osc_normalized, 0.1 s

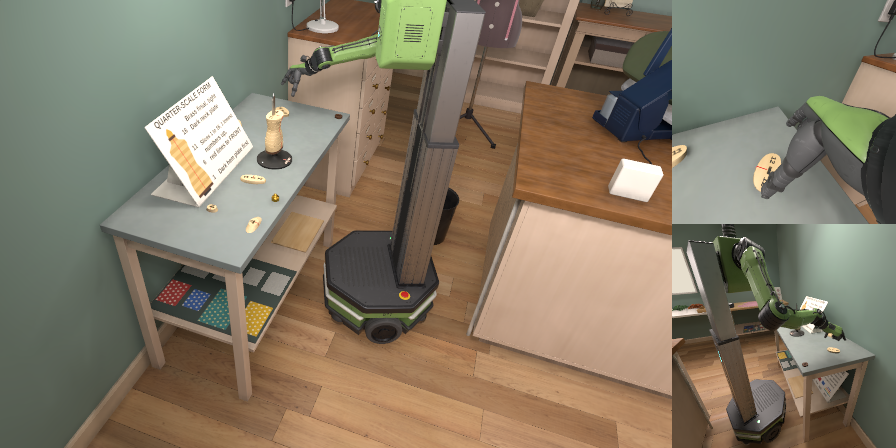R 426 -435 894, 46 17 -87, 40 -92 3, 70, tips 15 -12 123, 15 103 125, 6 43 74, -10 40 66. Base. Camera 412 1580 1811, -9 -77 -64, -100 7 6

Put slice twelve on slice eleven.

[0.000, -0.001, -0.032, 0.000, 0.000, 0.000, -0.45, 0.000, 0.000, 0.000, 0.000, 0.000, 0.000, 0.000, 0.000, 0.000, 0.000, 0.000, 0.000, 0.000, 0.000, 0.000]
